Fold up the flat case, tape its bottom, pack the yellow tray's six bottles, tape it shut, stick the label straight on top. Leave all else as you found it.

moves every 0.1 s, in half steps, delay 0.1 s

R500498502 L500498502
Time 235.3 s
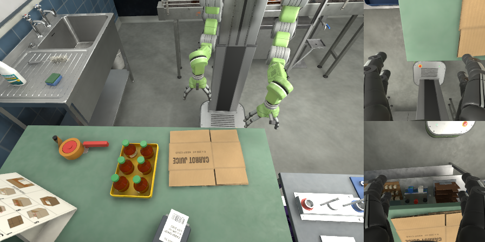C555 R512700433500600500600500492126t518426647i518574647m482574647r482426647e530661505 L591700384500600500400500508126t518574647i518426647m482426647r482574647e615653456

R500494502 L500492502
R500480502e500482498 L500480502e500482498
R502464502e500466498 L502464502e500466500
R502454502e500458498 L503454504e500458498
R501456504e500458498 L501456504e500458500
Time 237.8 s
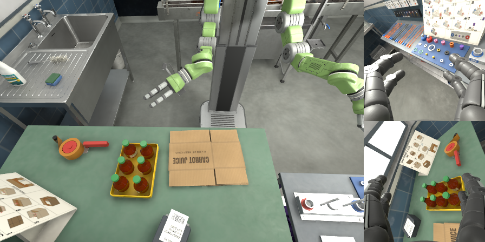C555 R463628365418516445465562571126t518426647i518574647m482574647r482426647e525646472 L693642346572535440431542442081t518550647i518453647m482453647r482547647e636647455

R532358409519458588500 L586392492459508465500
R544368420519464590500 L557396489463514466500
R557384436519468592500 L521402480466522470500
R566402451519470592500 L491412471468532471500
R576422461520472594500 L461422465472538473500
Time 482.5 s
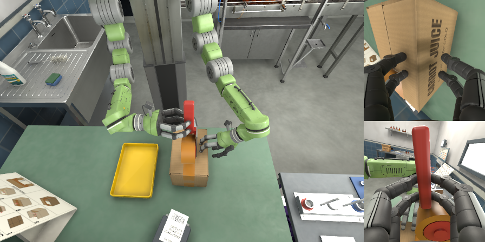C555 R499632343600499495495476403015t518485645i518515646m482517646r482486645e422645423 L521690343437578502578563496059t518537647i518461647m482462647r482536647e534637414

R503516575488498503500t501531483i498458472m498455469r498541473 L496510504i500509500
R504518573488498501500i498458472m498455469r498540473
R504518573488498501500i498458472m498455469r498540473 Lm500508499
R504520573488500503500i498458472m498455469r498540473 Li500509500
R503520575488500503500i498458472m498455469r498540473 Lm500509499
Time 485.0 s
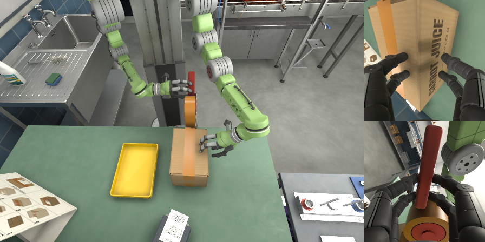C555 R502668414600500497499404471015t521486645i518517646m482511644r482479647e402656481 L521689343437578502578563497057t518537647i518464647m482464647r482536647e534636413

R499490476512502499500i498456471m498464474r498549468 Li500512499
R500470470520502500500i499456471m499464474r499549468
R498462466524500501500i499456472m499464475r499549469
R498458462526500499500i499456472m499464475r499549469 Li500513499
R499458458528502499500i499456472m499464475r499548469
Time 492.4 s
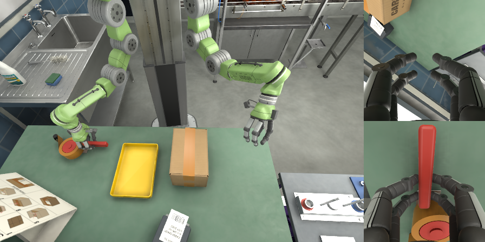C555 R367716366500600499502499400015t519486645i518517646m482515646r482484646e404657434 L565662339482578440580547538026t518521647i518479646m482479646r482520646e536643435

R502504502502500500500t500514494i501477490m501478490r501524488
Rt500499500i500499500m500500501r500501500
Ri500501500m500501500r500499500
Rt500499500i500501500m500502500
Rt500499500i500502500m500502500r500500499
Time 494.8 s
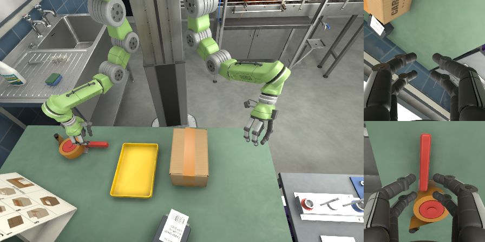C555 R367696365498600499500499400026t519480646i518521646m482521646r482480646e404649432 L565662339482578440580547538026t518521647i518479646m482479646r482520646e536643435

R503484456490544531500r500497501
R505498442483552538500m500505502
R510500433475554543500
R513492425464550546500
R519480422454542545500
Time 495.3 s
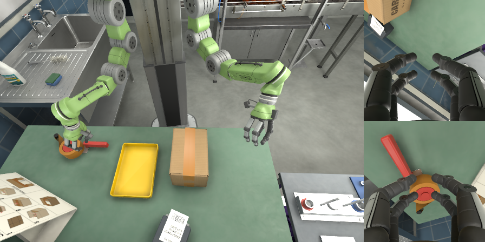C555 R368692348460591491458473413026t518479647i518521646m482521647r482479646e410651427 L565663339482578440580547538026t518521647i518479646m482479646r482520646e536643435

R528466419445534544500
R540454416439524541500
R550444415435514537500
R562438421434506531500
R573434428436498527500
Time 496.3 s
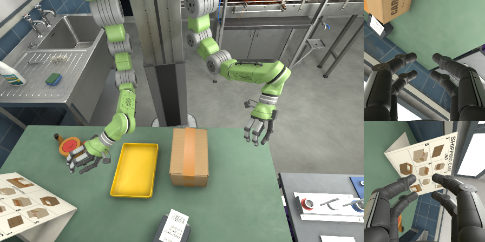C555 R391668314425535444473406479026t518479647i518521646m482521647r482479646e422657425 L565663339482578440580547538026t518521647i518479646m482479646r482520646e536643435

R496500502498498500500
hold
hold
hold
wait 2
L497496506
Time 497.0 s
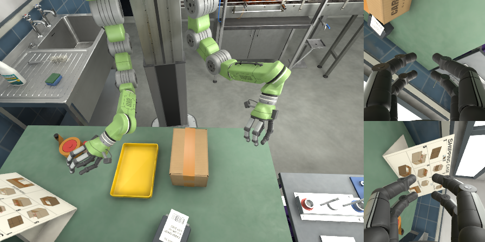C555 R390668314426534443473406479026t518479647i518521646m482521647r482479646e422657425 L565663339482578440580547538026t518521647i518479646m482479646r482520646e536643435

hold
hold
hold
B500500501
B500501507
B501503520
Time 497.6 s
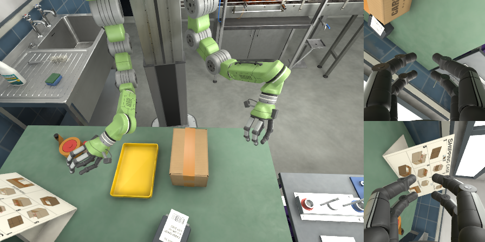C555 R391668314426534442473406479026t518479647i518521646m482521647r482479646e423657425 L565662340483578440580547538026t518521647i518479646m482479646r482520646e536643436

B502504534
B502506547
B502508558
B502509566
B502509571
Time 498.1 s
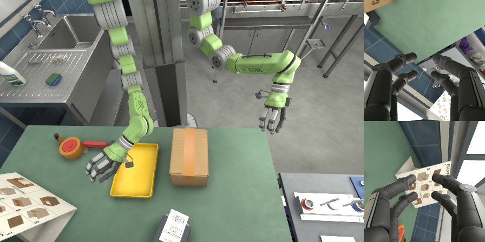C555 R422668303436534431477406475026t518479647i518521646m482521647r482479646e437657418 L590662358493578438573546550026t518521647i518479646m482479646r482520646e547643450

B502510573
B503510572
B503509569
B502507563
B501506553
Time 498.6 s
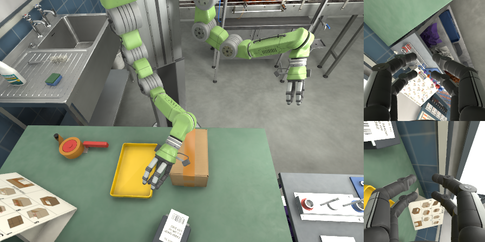C555 R476668299457534417484406470026t518479647i518521646m482521647r482479646e460657413 L624662396509578438557547568026t518521647i518479646m482479646r482520646e557643473

B501505541
B501504528
B501502514
hold
hold
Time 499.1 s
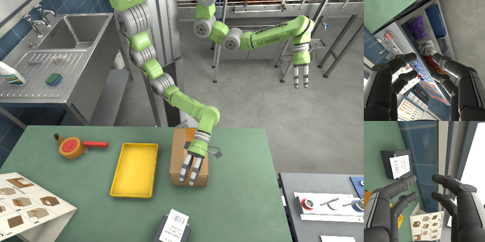C555 R499668302466534412488406468026t518479647i518521646m482521647r482479646e468657413 L634662415516578440549547574026t518521647i518479646m482479646r482521646e559643481

hold
hold
hold
hold
hold
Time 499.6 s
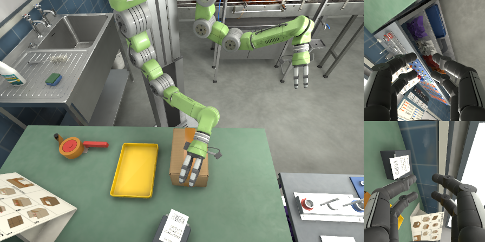C555 R498668301466534412488406468026t518479647i518521646m482521647r482479646e467657413 L634662414516578440549547574026t518521647i518479646m482479646r482521646e559643481

hold
hold
R497490485493504487500e505484491 Le497492500
R497486472486508476500
R496514466487508477500
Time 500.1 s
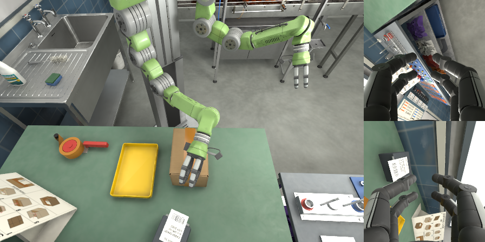C555 R498666298467532411479406474026t518479647i518521646m482521647r482479646e468655411 L634662414516578440549547574026t518521647i518479646m482479646r482521646e559642481

R495556468493506487500
R491580485500500503500
R489594507509492517500
R492584517514490521500
R488578521514494518500
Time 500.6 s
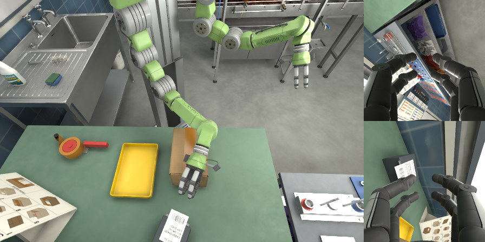C555 R498681293467534412481406471027t518479647i518521646m482521647r482489645e469656408 L634662414516578440549547574026t518521647i518479646m482479646r482521646e559642481

R486576522507496513500r500488502
Rr500481503
R482566516r500476504
R498504493500500500500t500502500i500498500m500499500r500474504 L498500493
Rr500473504
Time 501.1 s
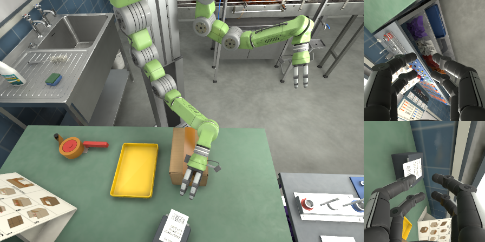C555 R499684294467546417484411457026t518479647i518521646m482521647r482486646e471654406 L634663414516578440549547574026t518521647i518479646m482479646r482521646e559642481

Rr500479501
Rr500499500
Rr500505499
Rr500508499
R498500506r500506499
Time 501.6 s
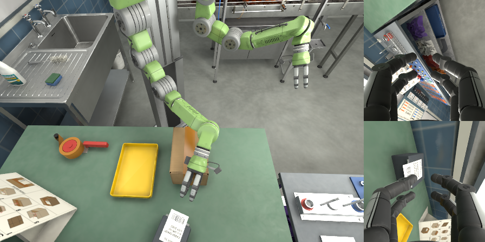C555 R498683293467541415484409462023t518481647i518519646m482520647r482478647e470655406 L634662414516578440549547574026t518521647i518479646m482479646r482521646e559642481

R499498502r500503500
R497496500t500498500i500502500m500501500r500501500 L495500496t500503500i500497500m500497500r500503500
R498484499r500499500 L483504479503506500500t500509500i500492500m500491500r500509500
R498468496 L469508458506512499500t500514500i500486500m500486500r500514500
R494452495 L450512431510518500500t500517500i500483500m500482500r500518500
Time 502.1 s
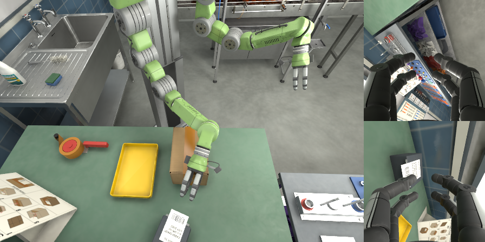C555 R498680292467540415484408463026t518479647i518521646m482520647r482480646e470654406 L631663409514580441552545573041t518529647i518472646m482472647r482528646e558642479

R482446494 L436516410512522501500t500517500i500481500m500481500r500519500
R452454493501500498500 L427518405513524500500t500518500i500481500m500481500r500519500
R421468494503500500500 L422518408511524499500t500518500i500481500m500481500r500519500
R400476495503500500500 L415514411511526499500t500518500i500481500m500481500r500519500
R391480496503500500500 L411512415512526497500t500517500i500481500m500481500r500519500
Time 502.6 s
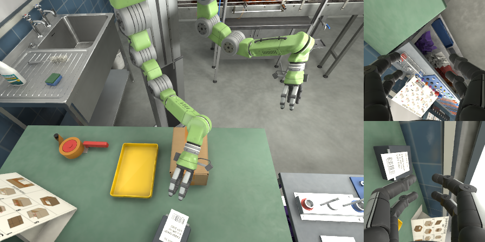C555 R484670290468542415484409461027t518479647i518521646m482521647r482479646e463655409 L612669384501586449567537564096t518557647i518444647m482444647r482556647e557639467

R388482497503500500500 L409510421511524496500t500515500i500481499m500481499r500519499
R390484498 L405512426511524496500t500516497i500482496m500482496r500518496
R391482496503500500500 L402512431511524496500t500518493i500482493m500482493r500518493
R391482496 L399508434511526496500t500516490i500482489m500482489r500518489
R393482497503500500500 L396508439511526496500t500520487i500481488m500481488r500520488
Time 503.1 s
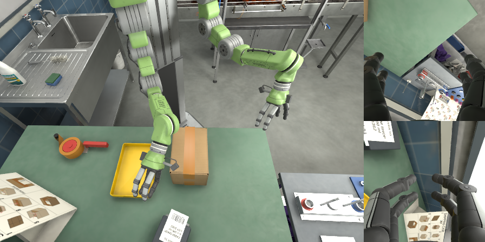C555 R454665289468544416484410459027t518479647i518521646m482521647r482479646e453656414 L585672364494591460582527550126t518583641i518417641m482416641r482583641e550636453

R397484498 L391506445509524495500t500517486i500481487m500481487r500519487
R414486499503502500500 L389506451511524493500t500513489r500513491
R439488500 L386502457509524492500t500506494
R468492503 L387502463508524493500r500503498
L385502469508524493500
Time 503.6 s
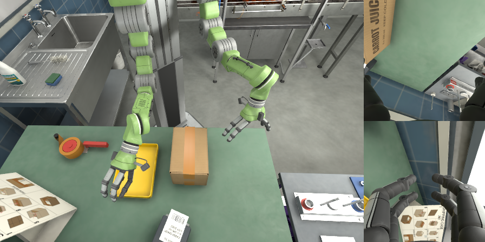C555 R434663288468546417483411457027t518479647i518521646m482521647r482479646e448655414 L555674351493595471593517532126t518600627i518399630m482398629r482600630e539631442

L383500474506524492500
L381500480507524491500
L379498486507524491500
L378496491506524492500
L378494496505524491500
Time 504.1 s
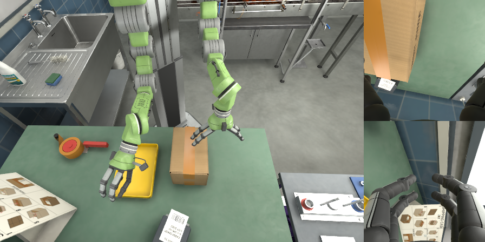C555 R434662288468546417483411457027t518479647i518521646m482521647r482479646e449655414 L522674345496598479599507511126t518600627i518399630m482398629r482602628e525626435

L383496500505524491500
Re500498497 L405496505503520492500e452490483
L431496504502514494500
L466498504
L490496503
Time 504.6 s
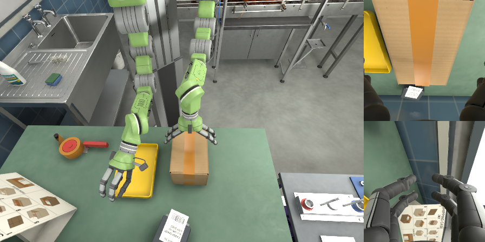C555 R434662288468546417483411457027t518479647i518521646m482521647r482479646e449655415 L500674345500598483600499496126t518600627i518399630m482398629r482602628e513623431

hold
L502498504
hold
hold
hold
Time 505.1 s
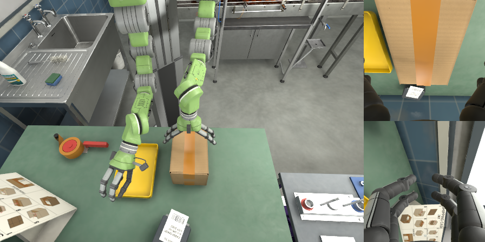C555 R434662288468546417483411457027t518479647i518521646m482521647r482479646e449655415 L500674345499598482600500496126t518600627i518399630m482398629r482602628e513623432

L502498504
hold
hold
hold
L500510503
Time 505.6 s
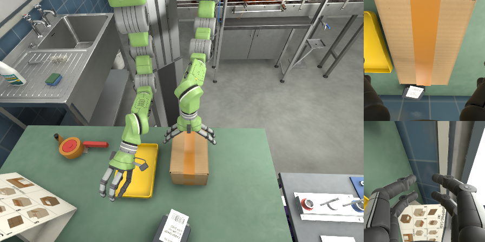C555 R434662288468546417483411457027t518479647i518521646m482521647r482479646e449655415 L500674345499598482600500496126t518600627i518399630m482398629r482602628e513624432

L500524500
L501538498
L501546496
L501550496500498500500
L501550496t500497503i500503502m500503502r500497502
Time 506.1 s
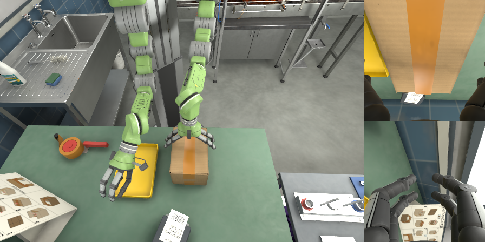C555 R434662288468546417483411457027t518479647i518521646m482521647r482479646e449655415 L500684343500599483600500497126t518600627i518399630m482398629r482602628e513626430

L500542497t500491508i500510506m500510506r500490506
L500530500t500488510i500513508m500513508r500487508
L500516503t500488509i500513508m500513508r500487508
Lt500495504i500499500m500511507r500489508
Lt500499500i500502501m500501500r500499500
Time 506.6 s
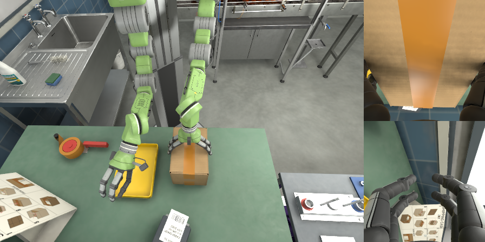C555 R434662288468546417483411457027t518479647i518521646m482521647r482479646e449655415 L500691342499598483600500497126t518590636i518407635m482409636r482590636e513628430

Lt500496502i500508504m500504502r500496502
Li500511506m500506503
R500498503 Li500509505
Li500507504
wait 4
Lt500491505i500514508m500513507r500489506
Lt500484507i500525511m500524510r500478509
Lt500481508i500530512m500528511r500473511
Li500530512m500528511
L508502503
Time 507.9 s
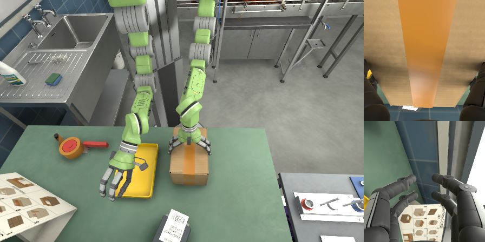C555 R434662288468546417483411457027t518479647i518521646m482521647r482479646e449655415 L500691342499598483600500497126t518587637i518411636m482412637r482588637e513628430

L520502503
L542502502r500474510
L562502502
L573502504
L575502505
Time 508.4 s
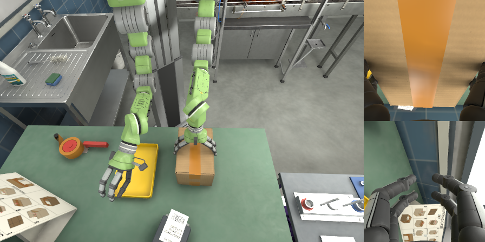C555 R434663288468546417483411457027t518479647i518521646m482521647r482479646e449655414 L510691342499598483600500497126t518587637i518411636m482411636r482588637e518629430

L573502504
L570502504
L569502503
L569502503
L570502504
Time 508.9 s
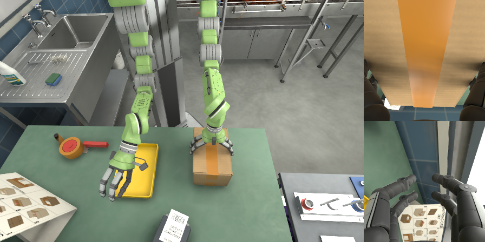C555 R434662288468546417483411457027t518479647i518521646m482521647r482479646e449655415 L528691342499598482600500496126t518587637i518411636m482411636r482588637e526629430

L573502504
L573502504
L573502504r500476510
L570502504
L570502504
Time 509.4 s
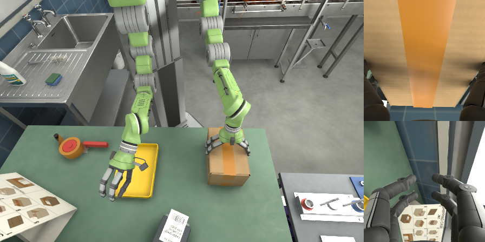C555 R434662288468546417483411457027t518479647i518521646m482521647r482479646e449655415 L545691341499598483600500497126t518587637i518411636m482411636r482588637e535628429

L563502504
L550502504
L533502506
L518502506
hold
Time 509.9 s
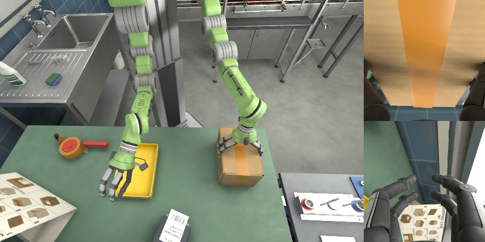C555 R434662288468546417483411457027t518479647i518521646m482521647r482479646e449655415 L555691341499598483600500497126t518587637i518411636m482411636r482588637e540626428

hold
hold
L502498504500500500500
hold
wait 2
Lt500490505i500518509m500517508r500486507
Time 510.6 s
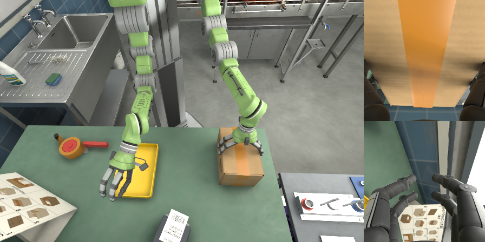C555 R434662288468546417483411457027t518479647i518521646m482521647r482479646e449655415 L555691341499598482600500497126t519588637i518410635m482411636r482589637e540626428

L505500504t500498501i500503502m500503502r500498502
Lt500501500i500499500m500499500r500501500
Lt500501499i500499500m500499499r500501499
Lt500502498i500499500m500499499r500501499
L503500505t500502498i500499500m500498499r500502499
Lt500509493i500493496m500491495r500510494
Lt500510493i500491495m500489493r500510494
L502498504i500491494r500508494
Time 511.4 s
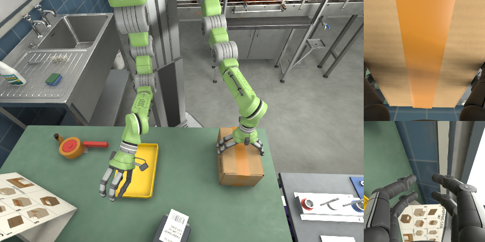C555 R434662288468546417483411457027t518479647i518521646m482521647r482479646e449655415 L556691341499598483600500497126t519594632i518402631m482403632r482596633e540626428

Lt500504497i500497497m500497497r500504497
Li500501500m500499499
Lt500501499
hold
hold
Lt500501500i500499499
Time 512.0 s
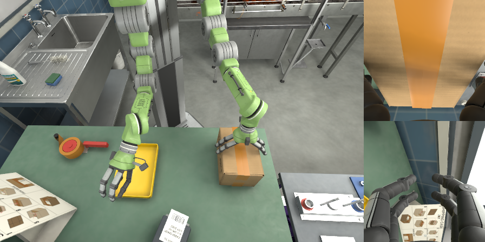C555 R434662288468546417483411457027t518479647i518521646m482521647r482479646e448655415 L556691341499598483600500497126t519601627i518399629m482399630r482600630e540626428

hold
L499496504
hold
L499492504
L501480508
L501464511
L502448517
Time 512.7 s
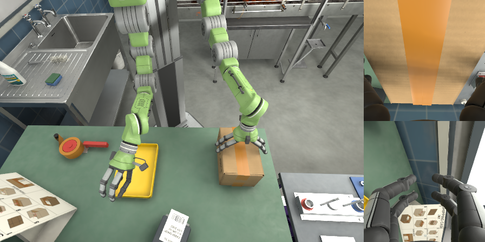C555 R434663288468546417483411457027t518479647i518521646m482521647r482479646e448655415 L556687342499598482600500497126t519601627i518399629m482399630r482600630e540626429

R509498505 L503434522
R529502508497498500500 L508426529500498500500
R556510513496498502500 L527432537498492503500
R585516515496500502500 L563458546494480508500
R603518517493500502500 L596484552490470513500
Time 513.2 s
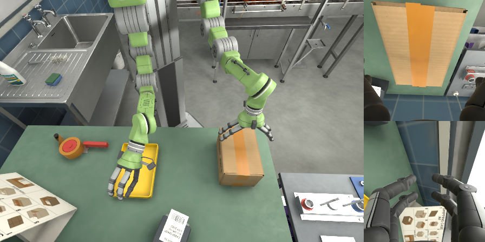C555 R445665290468544416484410459027t518479647i518521646m482521647r482479646e451656416 L563671350499598479600502504126t519601627i518399629m482399630r482600630e542625436

R610520518493500502500 L612498557487464513500
R610522518493500502500 L616500560486462512500
R608522518493500502500 L614500566486462512500
R605522518493500502500 L606498573486462512500
R603522517493500502500 L601494579484462510500
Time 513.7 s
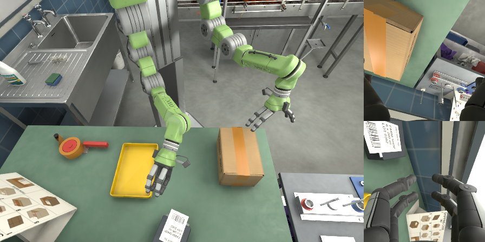C555 R475671294466538414486407465027t518479647i518521646m482521647r482479646e458657415 L593671366497594466592517537126t519601627i518399629m482399630r482600630e554631451

R599524516493498502500 L597490584483462509500
R589530516 L593488588483462509500
R570542511497500500500 L587488593483462509500
R540558504497500500500 L582486597481462508500
R516564500e511502493 L576480600479460507500e506524561
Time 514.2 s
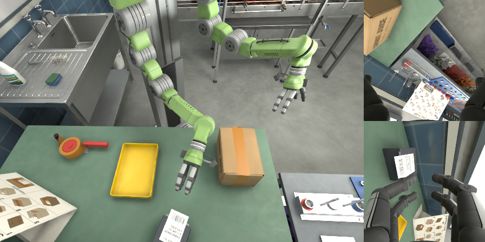C555 R496682297466533412488406469027t518479647i518521646m482521647r482479646e467657411 L618668390504586450571533562126t519601627i518399629m482399630r482600630e559636468

R501556498e506502492 L568476604481462505500e501520557
R497538498e505502494 L558476598484466505500e499512550
R496518499e504502495 L544482580486472505500e499508537
L529488553490482503500e499504524
L512494524497492500500e500502510
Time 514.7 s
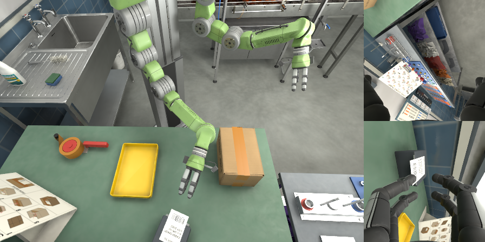C555 R496690296466533412488406469027t518479647i518521646m482521647r482479646e468658410 L633663412515579440550546573126t519601627i518399629m482399630r482600630e558640481

Le502500501
L498500499
L498498499500500500500
hold
hold
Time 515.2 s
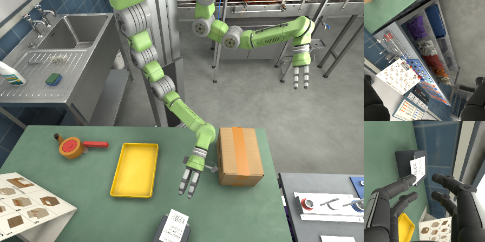C555 R496691296466534412488406469027t518479647i518521646m482521647r482479646e468658410 L634662412516579440549546574126t519601627i518399629m482399630r482600630e558640481

L496498502
L494498501
hold
hold
R495512491
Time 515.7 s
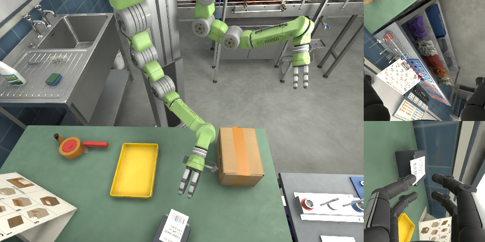C555 R496690296466533412488406469027t518479647i518521646m482521647r482479646e468658410 L634662412516579440549546574126t519601627i518399629m482399630r482600630e558640481

R489528481
R483546469
R478558460500502500500
R479548458
R483532464
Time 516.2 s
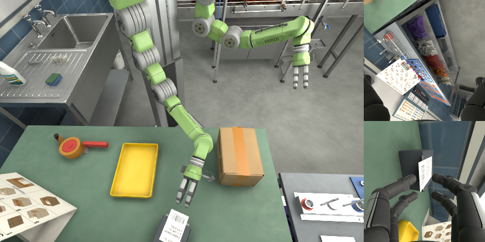C555 R492702287465533412488406469027t518479647i518521646m482521647r482479646e471657402 L634662412516579440549546574126t519601627i518399629m482399630r482600630e558640481

R485518468
R484510472
R489504479
R491500485
R495500493
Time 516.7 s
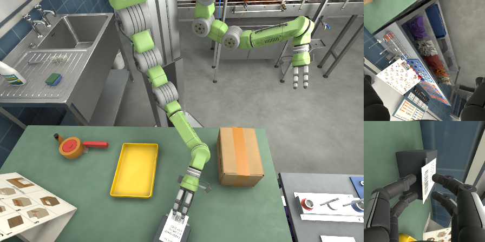C555 R489706280465533412488406469027t518479647i518521646m482521647r482479646e473654395 L633662412516579440549546574126t519601627i518399629m482399630r482600630e558640481

hold
hold
Rt500503500i500497500m500497500r500502500
Rt500505500i500495500m500495500r500504500
Rt500505500r500504500
R497498500t500505500i500495500m500495500r500504500
